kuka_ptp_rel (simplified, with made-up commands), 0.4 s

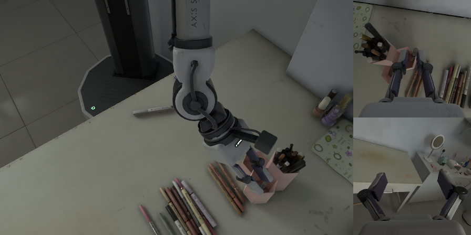R joints 134 48 131 -54 63 130, 564 -302 341, 91 41 -7, 40 -81 43, 96. L joints 101 16 70 -97 -34 125, 686 528 103, 32 63 -71, 83 -54 -11, 18. Torso joints 711. Camera 894 414 607, -55 -11 -83, -16 99 -3

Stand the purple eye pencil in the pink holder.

R: PTP_REL {A1 0.04, A2 0.17, A3 0.03, A4 -0.08, A5 -0.09, A6 -0.08}
L: PTP_REL {A1 2.72, A2 -0.41, A3 4.20, A4 -2.37, A5 -0.83, A6 2.54}
